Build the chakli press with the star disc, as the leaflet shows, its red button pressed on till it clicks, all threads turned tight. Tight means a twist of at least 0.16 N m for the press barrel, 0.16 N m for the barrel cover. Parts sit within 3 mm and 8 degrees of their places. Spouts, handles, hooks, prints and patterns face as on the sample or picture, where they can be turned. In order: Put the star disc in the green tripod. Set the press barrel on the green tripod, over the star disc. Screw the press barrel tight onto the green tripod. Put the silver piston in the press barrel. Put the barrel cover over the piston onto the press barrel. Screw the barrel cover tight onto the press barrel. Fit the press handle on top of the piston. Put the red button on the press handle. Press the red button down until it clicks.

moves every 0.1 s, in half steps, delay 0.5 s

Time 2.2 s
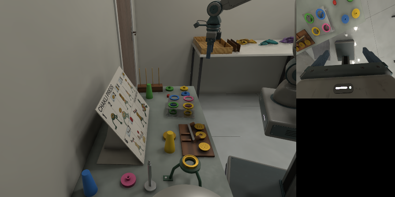C530 R588580509500600500538500593110e662493470

hold
B504500501
B514500504
B527500509
B540501515
B550501518
B557501519
B561501519
B563501521
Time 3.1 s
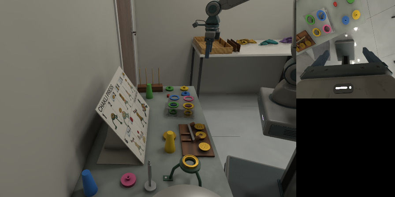C530 R585579510500600500537500593110e660493471

B560501520
B554501518
B546501516
B535501511
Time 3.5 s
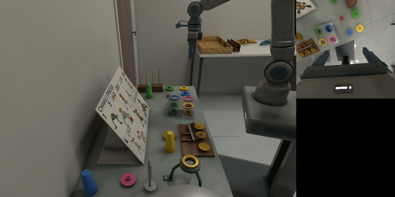C530 R561580512500600500532500595110e640493476

B522500506
B509500502
hold
hold
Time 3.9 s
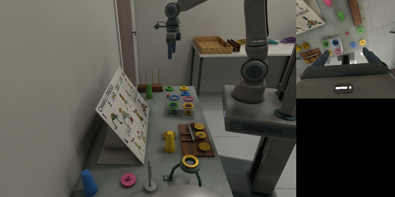C530 R534580513500600500527500596110e614493482

hold
hold
hold
hold
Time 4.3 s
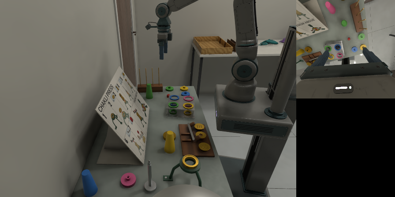C530 R525580513500600500525500597110e604493484

R498516474500498500460
R497534444500496500460
R497548422500492500460
R499552414500488500483
R505554410500484500500
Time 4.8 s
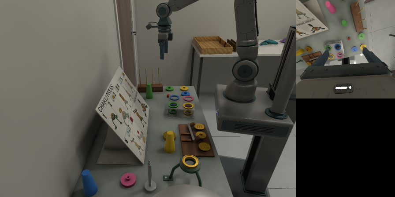C530 R525580513500600500525500597110e604493484

R509554406500480500500
R515554406500478500500
R519552408500478500500
R525550408498476500500
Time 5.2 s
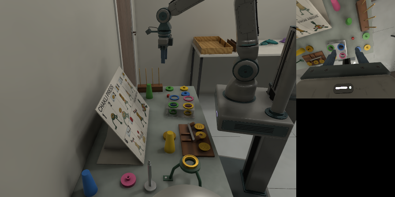C530 R525586503500600500522500598061e604493483

R529548408498476500500
R535546410500476500500
R539546411500476500500
R545544413498476500500
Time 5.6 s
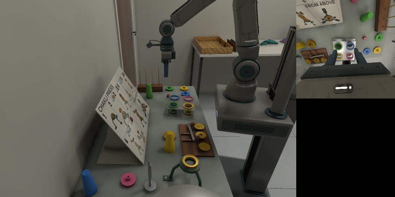C530 R527598483500600500508500600054e602493480

R547542415498476500500
R551540415500478500500
R551540415500478500500
R551540415498478500500
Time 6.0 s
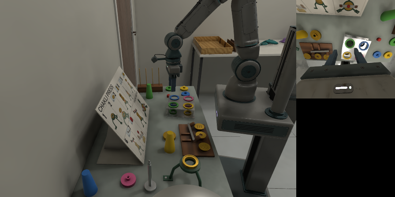C530 R533609463500600500490500600054e600494476

R551540415498478500500
R551544417500482500500
R547548425500486500500
R535548444498490500500
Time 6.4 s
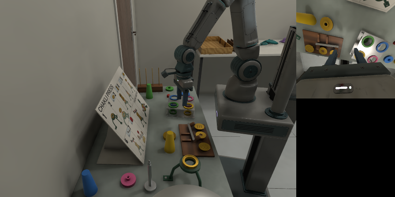C530 R545619442500600500471500596054e596495470

R522542464498494500500
R510524484
R502508496
hold
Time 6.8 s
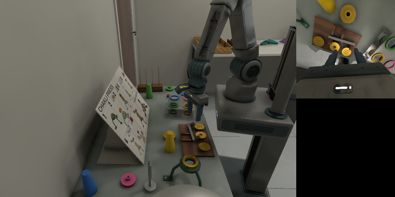C530 R555627426500600500458500591054e591497464

hold
R502518500
R504534500500502500500
R502534500
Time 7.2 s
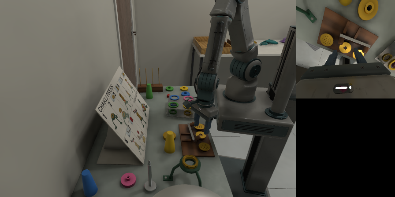C530 R561636417500600500454500589054e585501455

R500522498
R500512500
R500508500
hold
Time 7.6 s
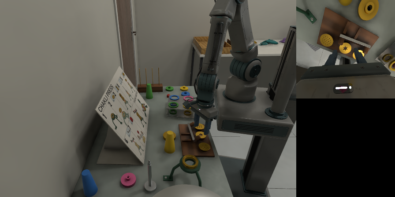C530 R561638417500600500454500589054e582503453

hold
hold
R500500500500500500460
R500502500500498500460
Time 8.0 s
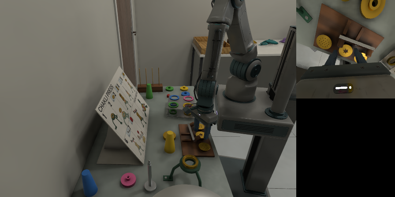C530 R561643417500600500455500589054e581505451

R500500500500496500460
R500502502500496500473
hold
hold
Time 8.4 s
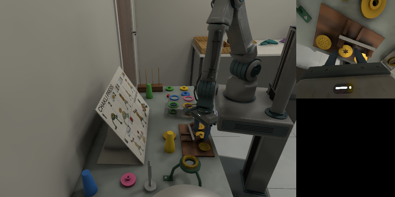C530 R561643417500600500455500589054e580505450

hold
hold
hold
R502508496498500498510
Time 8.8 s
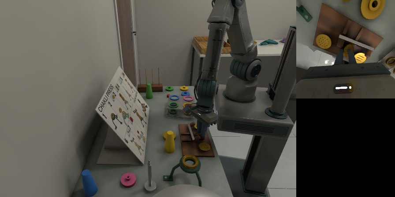C530 R561642418499600501453499588015e581504451

R504508494498500498507
hold
hold
hold
hold
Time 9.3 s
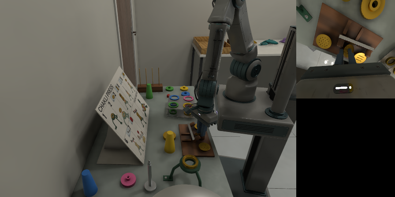C530 R561642418499600501453499588019e581505450

hold
R502500496
R506500492
R510502488
R510502488
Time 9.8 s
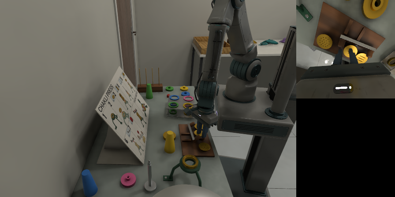C530 R561643417500600500453500588021e580505450

R510500488
R508500490
hold
hold
hold
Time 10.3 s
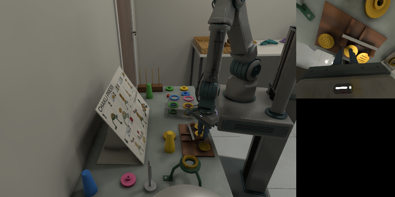C530 R563643415500600500453500588021e581505449

R500496500
R500490500
R498486508500502500500
R494488516500504500533
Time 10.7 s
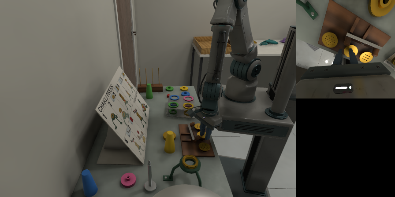C530 R564643413500600500453500588021e582505448

R492494520
R494498518
hold
R500500504
hold
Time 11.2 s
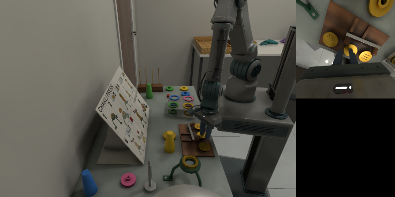C530 R564641414500600500453500588021e583504449

hold
hold
hold
R500508500500484500500
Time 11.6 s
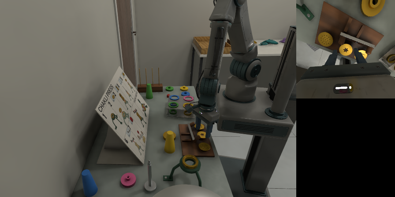C530 R563641417500600500454500589054e583503452

R498514500500470500500
R498514500498474500500
R500512500498484500500
hold
R500504500
hold
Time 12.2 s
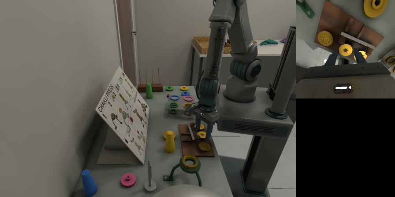C530 R563642417500600500447500585054e582504452

R500500500500500500489
R500500500500498500500
hold
hold
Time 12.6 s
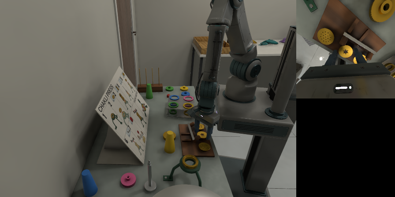C530 R563644417500600500439500579054e580505451

hold
R500500500500500500496
hold
hold
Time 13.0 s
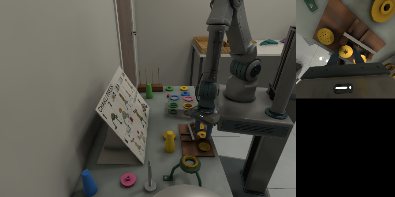C530 R563644417500600500438500579046e579505451

R504494500
R506488500
R504474500500498500500
R498460494500494500500
R484446470500482500500
R471440442500470500500
R459444421500462500500
R455454411500460500500
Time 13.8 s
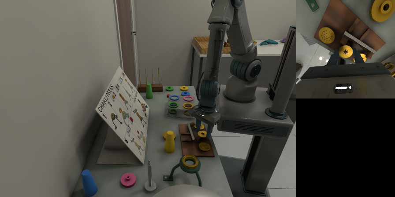C530 R563642417500600500438500578046e581505451

R453460407500460500500
R453464407500460500500
R453466407500462502500
R451468405500462502500
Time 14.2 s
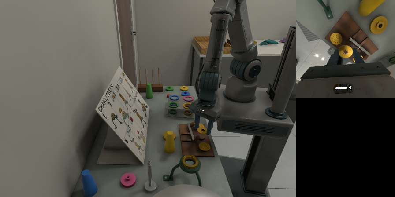C530 R559630409500600500426500567046e584502456

R453474403500460500500
R453484409500462500500
R463502429498464502500e456550463
R477518454498468502500
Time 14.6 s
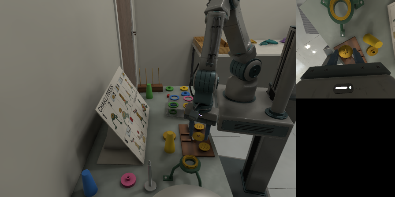C530 R549622389501600500409500542046e577506452

R488516478498480500500
hold
hold
hold
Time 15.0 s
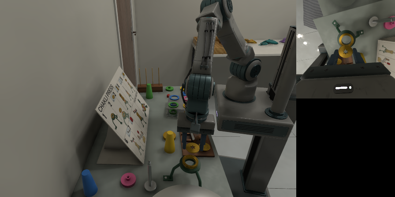C530 R540617369500600501401500514046e568516443

hold
hold
R502512502
R504522502500502500500
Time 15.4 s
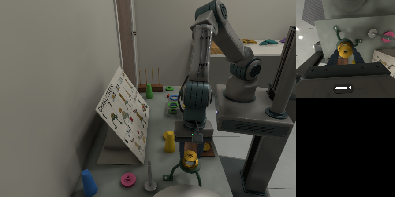C530 R538620364500600500400500502046e563522439

R504524500
R502520500500502500500
R502514500
R502508500
R500504500
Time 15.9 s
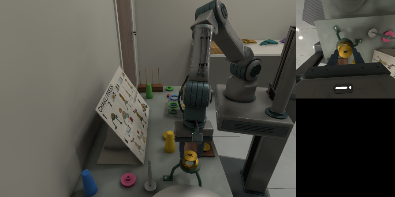C530 R538621364500600500400500502046e563522439

R500502500
hold
hold
hold
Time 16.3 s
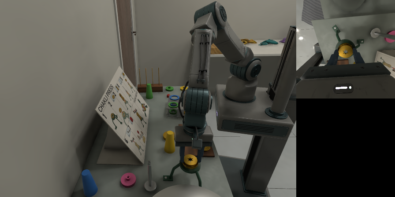C530 R538625365500600500400500504046e562524438

hold
hold
R500502500500500500510
hold
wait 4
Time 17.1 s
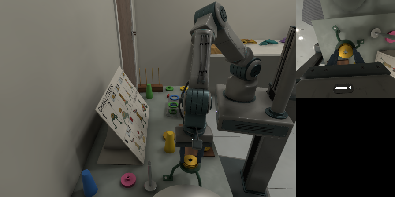C530 R538625365500600500400500504046e562524438

R498468508
R492438520500500500510
R481424546
R471430568500498500500
R465438582
R463448590500496500500
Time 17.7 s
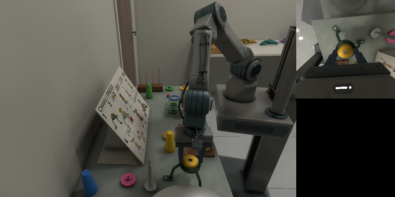C530 R538626364500600500400500504056e562524438

R461456593502494500500
R459462595502494500500
R459466595500494500500
R459470597500494500500
